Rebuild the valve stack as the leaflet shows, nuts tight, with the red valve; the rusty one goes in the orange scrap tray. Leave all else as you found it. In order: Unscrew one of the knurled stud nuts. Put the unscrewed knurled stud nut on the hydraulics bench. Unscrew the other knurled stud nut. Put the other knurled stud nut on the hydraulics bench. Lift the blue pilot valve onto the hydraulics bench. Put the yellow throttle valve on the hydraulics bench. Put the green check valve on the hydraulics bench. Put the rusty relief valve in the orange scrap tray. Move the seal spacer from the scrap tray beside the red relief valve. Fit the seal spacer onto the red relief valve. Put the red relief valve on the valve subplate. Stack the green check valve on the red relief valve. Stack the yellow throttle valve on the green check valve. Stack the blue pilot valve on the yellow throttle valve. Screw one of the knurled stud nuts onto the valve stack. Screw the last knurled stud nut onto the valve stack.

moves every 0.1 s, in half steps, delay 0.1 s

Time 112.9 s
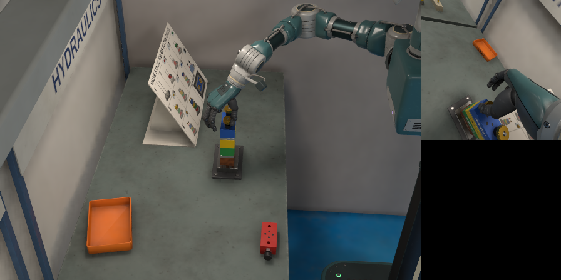C539 R507778611500600500409500458046t526516624i524576625m507577625r490540566l479539559e581731688

R552498568t487507500e557492559
R565500523t489509499e542492543
R555498465t498503499
R542498428t501500500
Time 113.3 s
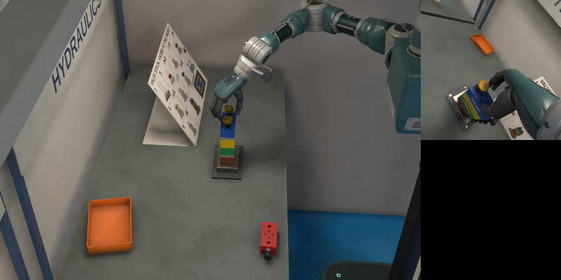C539 R514778623499600500409499459046t513518624i523580625m507577625r490540566l479539559e589730697

R537498416i501492500
R496500432i501490500m501495500
R442498460i500498500m500493499
R428500500m500498500
